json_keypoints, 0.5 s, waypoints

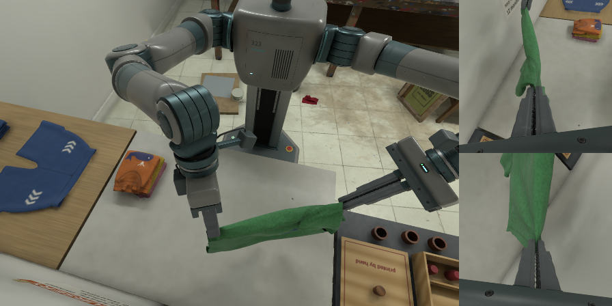R 773 -17 378, 35 17 -92, 83 41 38, 4. L 647 245 375, 31 -64 -71, -90 -44 0, 3. Base. Camera 882 57 875, -50 -15 -85, -25 97 -2
{"right": {"points": [731.2, -37.2, 488.7, 763.0, -21.9, 373.4, 782.5, -12.4, 382.4]}, "left": {"points": [610.4, 321.3, 460.2, 637.3, 240.0, 375.4, 657.6, 249.9, 375.3]}, "base": [0.0, 0.0, 0.000]}

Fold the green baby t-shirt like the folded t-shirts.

{"right": {"points": [780.3, -14.9, 478.0, 825.0, 5.4, 368.1, 841.0, 12.7, 377.8]}, "left": {"points": [675.9, 353.6, 454.9, 705.0, 272.6, 370.4, 727.4, 284.6, 370.4]}, "base": [0.0, -0.1, 0.000]}
